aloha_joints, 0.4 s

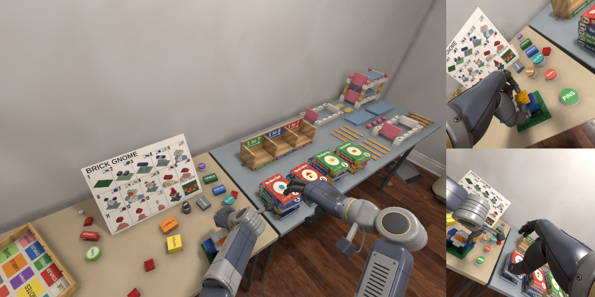R joints 25 5 17 116 54 -87 -53, 439 -280 334, 39 19 -90, 81 40 43, 75, tips 15 2 124, 24 91 125, 6 92 125, -10 40 66, -21 39 59. L joints -61 46 47 37 -69 -58 72, 526 -103 109, -1 0 -100, -92 -38 0, 17, tips 17 -24 108, 17 -65 109, 6 -45 63, -10 -43 56, -22 -42 51. Torso joints 742. Base. Camera 117 -15 852, 75 -12 -65, -15 -99 0
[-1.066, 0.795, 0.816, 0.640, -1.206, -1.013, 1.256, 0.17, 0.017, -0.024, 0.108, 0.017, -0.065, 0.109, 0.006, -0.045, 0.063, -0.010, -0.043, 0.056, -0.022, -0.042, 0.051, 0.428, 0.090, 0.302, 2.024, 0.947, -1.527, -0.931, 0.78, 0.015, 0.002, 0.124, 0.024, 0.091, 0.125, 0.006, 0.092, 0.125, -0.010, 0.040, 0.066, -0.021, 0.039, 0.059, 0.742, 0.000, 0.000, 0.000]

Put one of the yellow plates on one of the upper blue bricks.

[-1.075, 0.773, 0.831, 0.679, -1.163, -0.969, 1.224, 0.01, 0.017, -0.029, 0.104, 0.019, -0.054, 0.103, 0.006, -0.045, 0.063, -0.010, -0.043, 0.056, -0.021, -0.041, 0.051, 0.428, 0.090, 0.302, 2.024, 0.947, -1.527, -0.931, 0.77, 0.014, 0.002, 0.124, 0.024, 0.092, 0.125, 0.006, 0.092, 0.125, -0.010, 0.040, 0.066, -0.021, 0.039, 0.059, 0.742, 0.000, 0.000, 0.000]
